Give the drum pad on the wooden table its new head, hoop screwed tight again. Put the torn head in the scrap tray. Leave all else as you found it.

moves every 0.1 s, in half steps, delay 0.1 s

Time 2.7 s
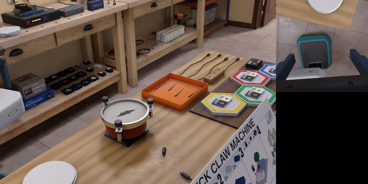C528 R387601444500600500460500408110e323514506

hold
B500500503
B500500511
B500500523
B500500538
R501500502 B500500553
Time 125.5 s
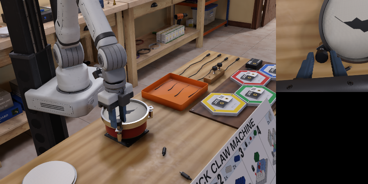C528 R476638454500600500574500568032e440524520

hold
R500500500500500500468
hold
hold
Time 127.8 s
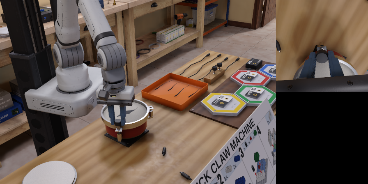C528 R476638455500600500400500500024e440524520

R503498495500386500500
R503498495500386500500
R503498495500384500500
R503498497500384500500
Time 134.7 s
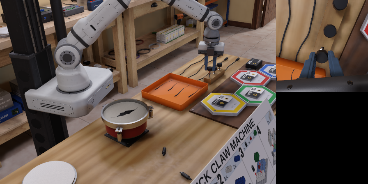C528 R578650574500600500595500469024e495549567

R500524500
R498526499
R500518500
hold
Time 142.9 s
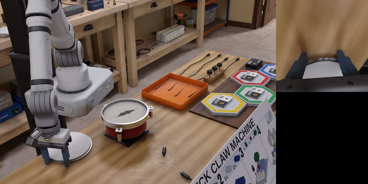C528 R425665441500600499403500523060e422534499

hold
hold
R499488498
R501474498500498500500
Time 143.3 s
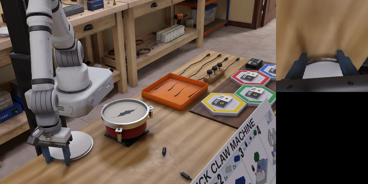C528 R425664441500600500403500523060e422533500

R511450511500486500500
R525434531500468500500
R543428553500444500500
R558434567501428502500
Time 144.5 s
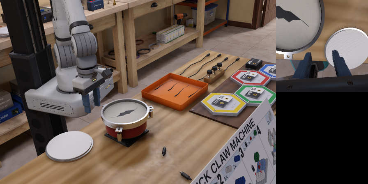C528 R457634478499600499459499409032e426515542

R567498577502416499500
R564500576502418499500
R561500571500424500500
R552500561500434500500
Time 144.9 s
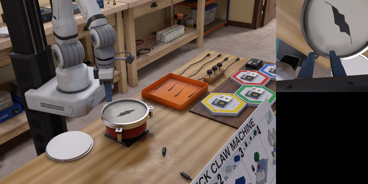C528 R469634493499600499516499401030e427515549

R533500537501458498500
R512500515
hold
hold
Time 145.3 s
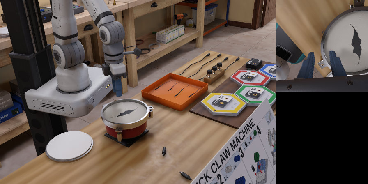C528 R474634498500600500534500406030e426514551

R500520500
R500540500
R502546499
R502536499500502500500
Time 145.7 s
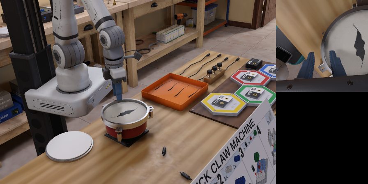C528 R474640498500600500534500406030e430515547

R500520500
hold
hold
R500498500500500500470
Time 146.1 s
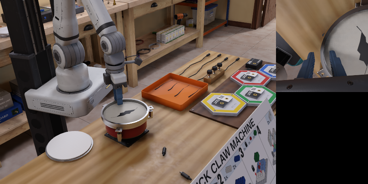C528 R474643498500600500533500406030e432516545

hold
hold
hold
hold
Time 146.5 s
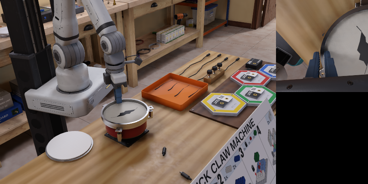C528 R474643498500600500533500406006e432516545

hold
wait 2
R500486500
R504470499
R520458499
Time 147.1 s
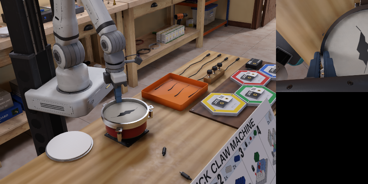C528 R474640498500600500533500406006e430515546

R543458499
R572474497
R595490497
R607500498
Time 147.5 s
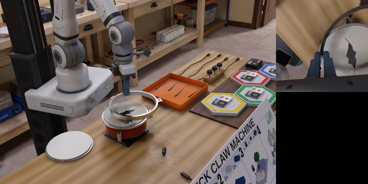C528 R487634498499600500533500406006e434516545

R609500497
R607500498
R605504498
R599516498
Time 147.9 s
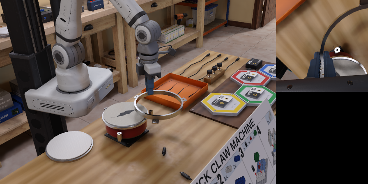C528 R509635498499600500533501406006e448520539

R591534498
R566564499
R541588497
R520598499
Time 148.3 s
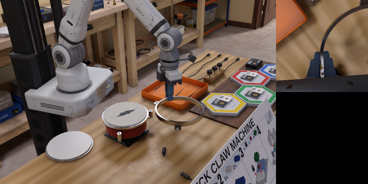C528 R524647497499600501533501406006e463528533

R510594499
R504576501
R500552500
R498524499
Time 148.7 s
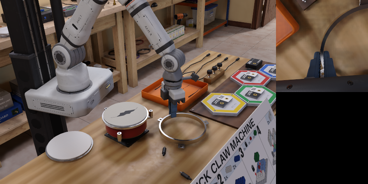C528 R525663497500600501533501406006e472535528

R498508499
R498500501
hold
R498502501500500500524
hold
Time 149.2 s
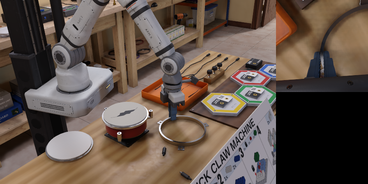C528 R525664497500600500533500406006e472535528

hold
R500500500
hold
hold
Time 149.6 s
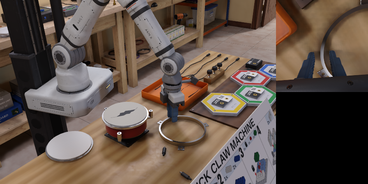C528 R525664497500600500533500406030e472535528

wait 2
R500464500
R495426497501502502500
R470396489507510504500
R442394478517518510500
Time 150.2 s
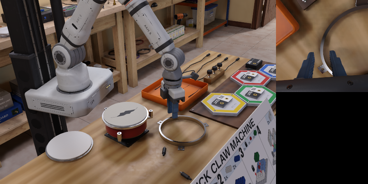C528 R524655497499600500532500405030e465530531

R416404471526528514500
R397416472536536517515
R385426479543544515500
R384432484547546512500
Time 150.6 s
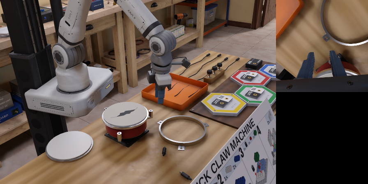C528 R506635492493597522511522403030e452525528

R390440492550548507500
R402446498551548503500
R415456498551548497500
R425466498551548488500
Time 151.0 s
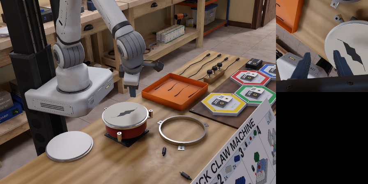C528 R485623490503584554479554418045e440523523

R434478495547548483500
R441486489544548480500
R446496486541548474500
R449506479540550471500
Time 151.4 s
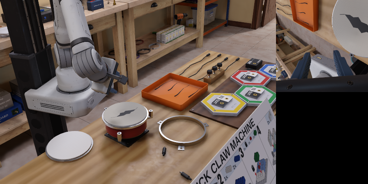C528 R472619489535560572465580451045e430525514

R448518470535550468500
R446530463530550465500
R445548459523550463500
R445562459519548464500
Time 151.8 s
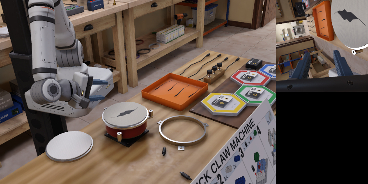C528 R461624482571530563475595483045e417534499

R463572469512536474500
R483568484507520486500
R499544496501508496500
hold
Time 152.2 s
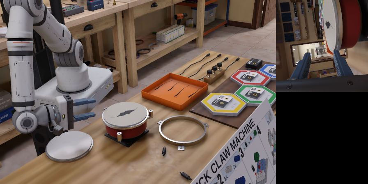C528 R454637477587512547489599495045e408546486

hold
R500498500500500500500
R501502498500500500469
R507514488501508498500
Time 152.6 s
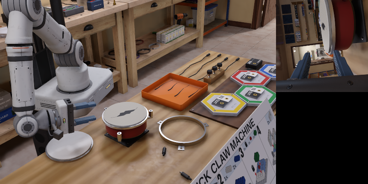C528 R454638476588512547489599494045e408546486

R517528477503516495500
R521534471503520495500
R522532473501520496500
R521520486501514498500
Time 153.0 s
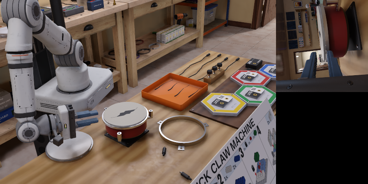C528 R457643472592509538492600497014e408552481

R518508499
R518500505
R516500506
R511500503
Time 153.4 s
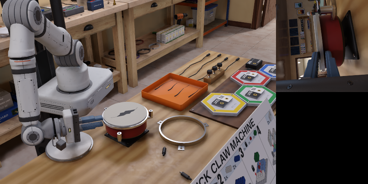C528 R461645471594508533492600498014e410552481

hold
hold
R501500502500500500486
hold
hold
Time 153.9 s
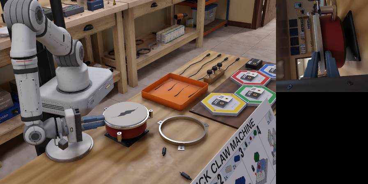C528 R462645472594508533492600498014e410552481

hold
hold
hold
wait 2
R500480500
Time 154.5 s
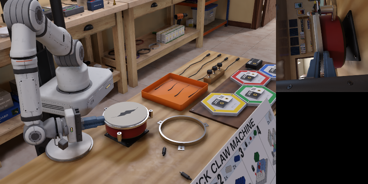C528 R462645472594508533492600498006e410552481

R500456500
R501422502
R508402508500498500500
R538416541497492503500
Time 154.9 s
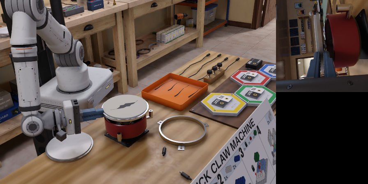C528 R463632472594509534492600498006e412542490

R570448576494486508500
R591480598491480513500
R594494603490476515500
R593504605488474516500
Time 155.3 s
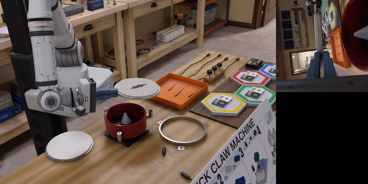C528 R479625490588518545484598490006e424530504

R593510605488474516500
R592514603488476516500
R592514603488476518500
R590514604488474518500
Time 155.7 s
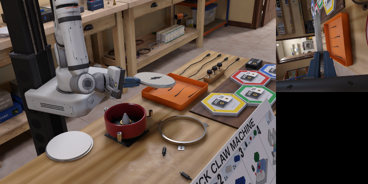C528 R499627512575533557476594478006e437525517

R590514604488474516500
R591516600488474516500
R588520596490476515500
R572546574492486510500
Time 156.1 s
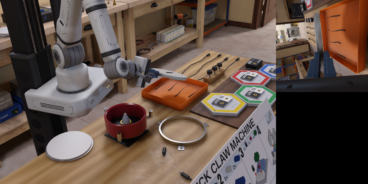C528 R517630533559546566470589465006e449524528

R548574549497494505500
R522580521
R508566506
R500536500
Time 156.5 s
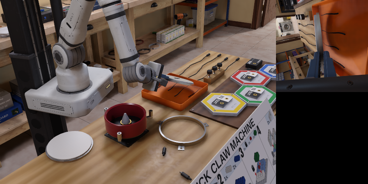C528 R524645539557548567469588464006e462531523

hold
hold
R498500501
R500500500500500500524
R500500500
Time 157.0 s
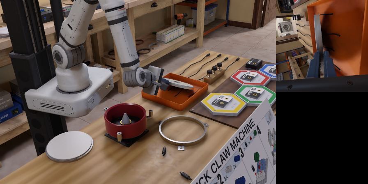C528 R524646539557548567469588463006e463532522

hold
hold
hold
hold
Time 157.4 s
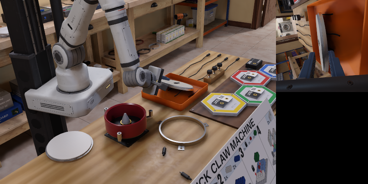C528 R524646539557548567469588463030e463532522

R500502500498500501500
R497518497490500509500
R494536493480500518500
R494540493471500524500
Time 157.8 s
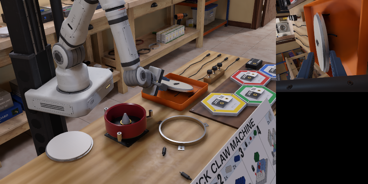C528 R523650538554556564464583458030e463532524

R497538497467500525500
R498532499466500526500
R498532499466500528500
R499530498466500528500
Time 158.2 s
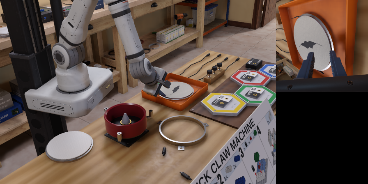C528 R523657538541578548450563441030e463529532

R500526500469500525500
R502516499481500515500
hold
R499500498499500502500
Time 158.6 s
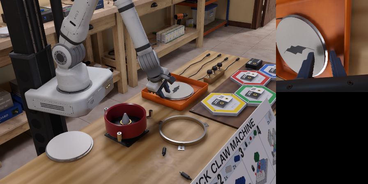C528 R523661538531588536443548433030e465528537

hold
hold
R495462495
R488424487
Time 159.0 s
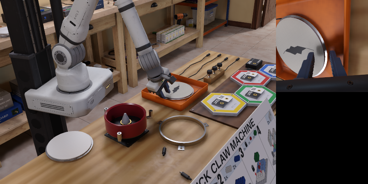C528 R523659538530588536443547433030e463527537

R474398466504504499500
R462400442509510502500
R443416418515516502500
R427436406519520503500
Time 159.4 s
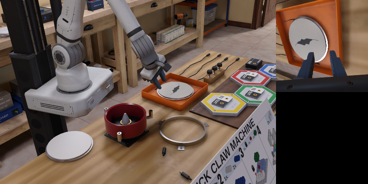C528 R515639527532586539439550439030e445519540

R413452401523524500500
R408462405524526496515
R399468411522528490500
R395474417523530485500
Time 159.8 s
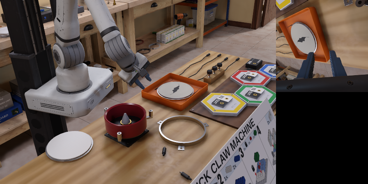C528 R496630507542578545431560459031e435518535

R388480425522532482500
R384486432521534478500
R380494439517538472500
R377504444514542469500
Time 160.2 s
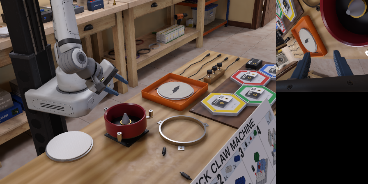C528 R472627493565563543436575486045e424519528

R375516453509546464500
R375524459503548464500
R375534467496552464500
R375544474493554465500
